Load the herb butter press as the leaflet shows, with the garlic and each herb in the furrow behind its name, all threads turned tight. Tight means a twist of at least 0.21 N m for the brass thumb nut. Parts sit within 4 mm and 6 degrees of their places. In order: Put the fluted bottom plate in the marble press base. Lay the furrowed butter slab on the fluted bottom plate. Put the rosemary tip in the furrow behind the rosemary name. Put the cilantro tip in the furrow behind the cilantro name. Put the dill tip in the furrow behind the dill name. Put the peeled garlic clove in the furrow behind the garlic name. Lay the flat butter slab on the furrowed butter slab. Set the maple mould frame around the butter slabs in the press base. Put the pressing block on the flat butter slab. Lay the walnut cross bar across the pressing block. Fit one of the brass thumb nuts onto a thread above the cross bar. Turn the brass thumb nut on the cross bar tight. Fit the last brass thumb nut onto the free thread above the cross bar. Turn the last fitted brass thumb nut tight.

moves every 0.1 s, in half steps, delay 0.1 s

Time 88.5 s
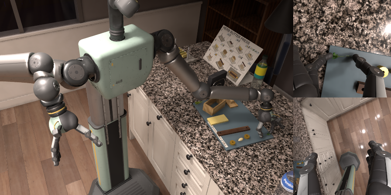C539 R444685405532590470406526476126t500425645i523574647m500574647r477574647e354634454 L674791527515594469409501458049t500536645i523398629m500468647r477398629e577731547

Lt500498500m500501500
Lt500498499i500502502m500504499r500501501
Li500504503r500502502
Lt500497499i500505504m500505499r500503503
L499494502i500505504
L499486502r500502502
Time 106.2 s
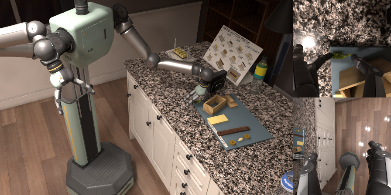C539 R431685470539590481417526451126t500425645i523574647m500574647r477574647e330634492 L589787595498599515597498524046t500532644i523404635m500468646r477405635e510734625

L497412519485492476500
L498412544485476471500
L500426567486462474500
L504448586488450478500
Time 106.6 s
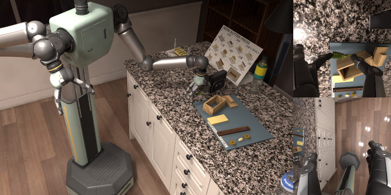C539 R430685470539590481417526451126t500425645i523574647m500574647r477574647e330634492 L589772600513599506593485533046t500532645i523405635m500468646r477405635e503739625

L507470595489444484500
L509480601488442485500
L508482603487440487500
L504482600485440486500
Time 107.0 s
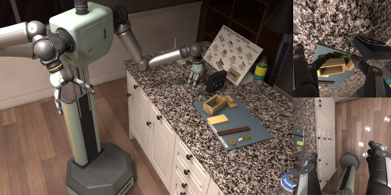C539 R430685471539590481417526451126t500425645i523574647m500574647r477574647e330634492 L591763623526596505565478573046t500532645i523405635m500468646r477405635e497744635

L504480600484442485500
L504480600484442485500
L503482599484442485500
L500484600483442486500
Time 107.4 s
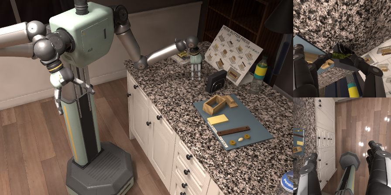C539 R430685471539590481417526451126t500425645i523574647m500574647r477574647e330634492 L592759641533594507530483594046t500531645i523405635m500468646r477405635e494745640

L498484599482442488500
L495486599479442489500
L494486598479444489500
L491484599478442490500
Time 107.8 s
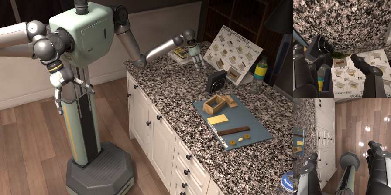C539 R430685471539590481417526451126t500425645i523574647m500574647r477574647e330634492 L592756663538592509485496599046t500531645i523405635m500468646r477405635e493746646

L487486597479442491500
L485488597478442493500
L481490595478442493500
L479488598478442493500
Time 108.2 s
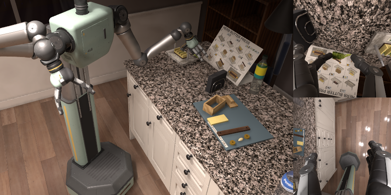C539 R430685471539590481417526451126t500425645i523574647m500574647r477574647e330634492 L590753684540591511445514582046t500531645i523405635m500468646r477405635e494745650

L477490595479442496500
L475490594479442496500
L471492596479440496500
L470494595479442499500
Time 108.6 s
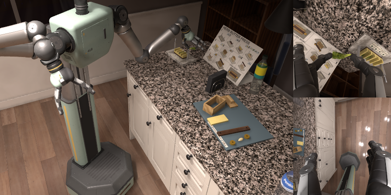C539 R430685471539590481417526451126t500425645i523574647m500574647r477574647e330634492 L584751707538592514414530541046t500531645i523405635m500468646r477405635e497742660

L469494592481442500500
L469492592482440498500
L470492590482442498500
L470500590481442500500
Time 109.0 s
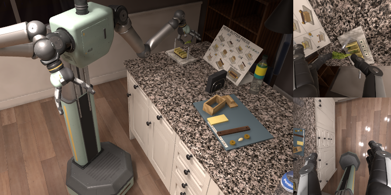C539 R430685471539590481417526451126t500425645i523574647m500574647r477574647e330634492 L579750725533593516406533500046t500531645i523405635m500468646r477405635e498739668

L471514589477444502500
L476544575473454509500
L484574554466468516500
L492590531465484520500
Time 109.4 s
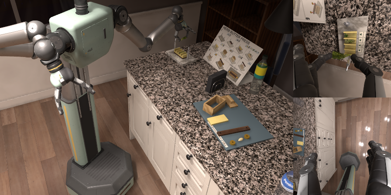C539 R430685471539590481417526451126t500425645i523574647m500574647r477574647e330634492 L573757745522597508414524454046t500531645i523405635m500468646r477405635e504730681

L498590511468496520500
L499574502474502514500
L498548499483504508500
L497522498493502503500
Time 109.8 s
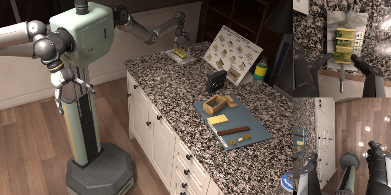C539 R431685471539590481417526451126t500425645i523574647m500574647r477574647e330634492 L572773747510599488415502448046t500531645i523405635m500468646r477405635e509722686

hold
hold
hold
L497498501
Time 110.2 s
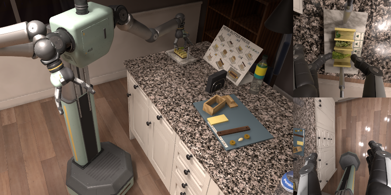C539 R430685471539590481417526451126t500425645i523574647m500574647r477574647e330634492 L572776747509598485414500449046t500531645i523405635m500468646r477405635e510720687

hold
L496500500
L492506497
L491510496
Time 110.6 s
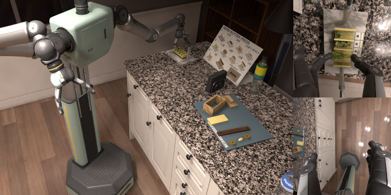C539 R431685471539590481417526451126t500425645i523574647m500574647r477574647e330634492 L572777747509598485414500449046t500531645i523405635m500468646r477405635e510720687

L495512497
L497514498
L498516499
L497514501
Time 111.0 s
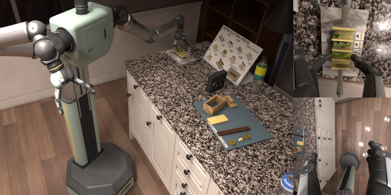C539 R431685471539590481417526451126t500425645i523574647m500574647r477574647e330634492 L571780747509598485414500449046t500531645i523405635m500468646r477405635e509721686

L497514501
L497510501
hold
hold
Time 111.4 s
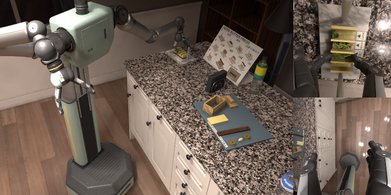C539 R431685471539590481417526451126t500425645i523574647m500574647r477574647e330634492 L571783747509598485414500449046t500531645i523405635m500468646r477405635e510721686

hold
Lt500499500m500501500
Lt500499500m500501500
Lt500501500m500499500
Lm500499500
Lt500502500m500498500
Lt500502500
Lt500505500m500496500
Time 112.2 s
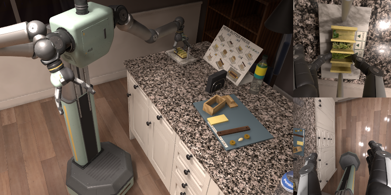C539 R431685471539590481417526451126t500425645i523574647m500574647r477574647e330634492 L571783747509598485414500449049t500533645i523405635m500466647r477405635e510721686

Lt500505500i500496497m500497500r500496497
Li500495496r500495496
Lt500503500i500495495r500495496
Li500496497r500496497
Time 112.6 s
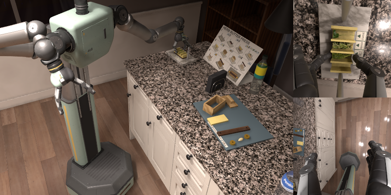C539 R431685471539590481417526451126t500425645i523574647m500574647r477574647e330634492 L571783747509598485414500449056t500537645i523401633m500464647r477402632e510721686

hold
L496492500i500498498r500498499
L496480500r500499499
L497468501
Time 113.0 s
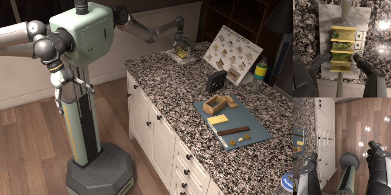C539 R431685471539590481417526451126t500425645i523574647m500574647r477574647e330634492 L571782747509598485414500449057t500538645i523398630m500463646r477397629e509721686

L497456501
L498454499r500496497
L498464499r500496496
L497478501
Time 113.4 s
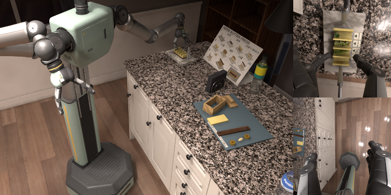C539 R431685471539590481417526451126t500425645i523574647m500574647r477574647e330634492 L571774747509598485414500449057t500538645i523398629m500463646r477400632e509721687

L497488501r500496497
hold
Lr500497497
Lr500499499
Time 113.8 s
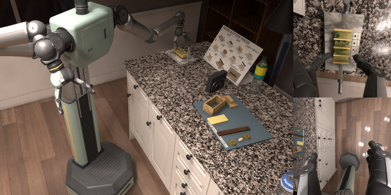C539 R431685471539590481417526451126t500425645i523574647m500574647r477574647e330634492 L571772747509598485414500449057t500538645i523398629m500463646r477398629e509721687

Lt500502501m500498501
Lt500511503m500489502
Lt500522503m500476502
Lt500531501m500469500
Lt500528498m500474498
